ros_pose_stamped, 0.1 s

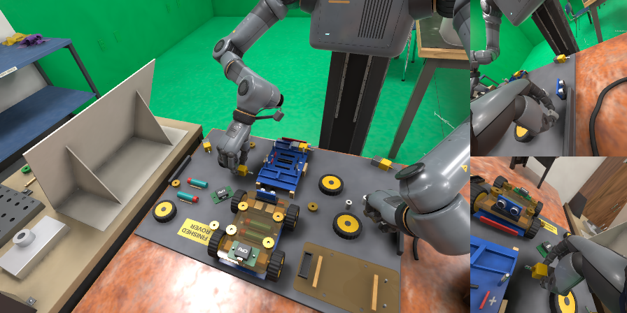R 579 -166 45, 5 0 -100, 98 -19 4, 8, tips 15 28 123, 25 62 125, 6 44 70, -13 41 63. L 575 225 33, -5 -2 -100, 74 67 -5, 0, tips 17 -36 123, 25 -59 124, 6 -45 64, -14 -43 56. Camera 992 161 595, -56 -45 -69, -53 84 -12
right_pose: {position: {x: 0.5787, y: -0.1661, z: 0.0449}, orientation: {x: 0.773, y: 0.634, z: 0.017, w: 0.015}}
right_gripper: {position: 0.0082}
right_thumb: {thumb_x: 0.0154, thumb_y: 0.0280, thumb_z: 0.1231}
right_index: {index_x: 0.0248, index_y: 0.0615, index_z: 0.1247}
right_middle: {middle_x: 0.0056, middle_y: 0.0439, middle_z: 0.0704}
right_ring: {ring_x: -0.0132, ring_y: 0.0407, ring_z: 0.0625}
left_pose: {position: {x: 0.5747, y: 0.2250, z: 0.0327}, orientation: {x: -0.408, y: -0.912, z: 0.019, w: 0.017}}
left_gripper: {position: 0.0000}
left_thumb: {thumb_x: 0.0171, thumb_y: -0.0357, thumb_z: 0.1230}
left_index: {index_x: 0.0246, index_y: -0.0586, index_z: 0.1241}
left_middle: {middle_x: 0.0056, middle_y: -0.0449, middle_z: 0.0637}
left_ring: {ring_x: -0.0136, ring_y: -0.0431, ring_z: 0.0563}

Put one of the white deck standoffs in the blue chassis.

right_pose: {position: {x: 0.5773, y: -0.1590, z: 0.0847}, orientation: {x: 0.773, y: 0.635, z: 0.011, w: 0.009}}
right_gripper: {position: 0.0000}
right_thumb: {thumb_x: 0.0191, thumb_y: 0.0443, thumb_z: 0.1185}
right_index: {index_x: 0.0238, index_y: 0.0459, index_z: 0.1189}
right_middle: {middle_x: 0.0056, middle_y: 0.0439, middle_z: 0.0674}
right_ring: {ring_x: -0.0132, ring_y: 0.0407, ring_z: 0.0595}
left_pose: {position: {x: 0.5746, y: 0.2251, z: 0.0327}, orientation: {x: -0.408, y: -0.912, z: 0.019, w: 0.017}}
left_thumb: {thumb_x: 0.0201, thumb_y: -0.0486, thumb_z: 0.1189}
left_index: {index_x: 0.0237, index_y: -0.0462, index_z: 0.1194}
left_middle: {middle_x: 0.0056, middle_y: -0.0444, middle_z: 0.0643}
left_ring: {ring_x: -0.0134, ring_y: -0.0426, ring_z: 0.0567}
